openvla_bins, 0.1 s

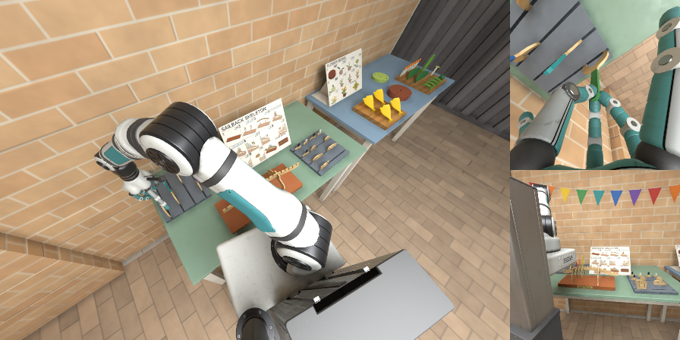R -443 101 779, -1 56 83, -80 50 -35, 3, tips 0 -9 146, 106 -34 135, 6 8 147, -6 8 147, -106 -34 136. Base. Camera 913, 0 -56 -83

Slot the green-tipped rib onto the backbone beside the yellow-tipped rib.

128 126 126 128 128 128 0 128 128 128 127 128 128 128 128 128 128 128 128 130 129 129 128 128 128
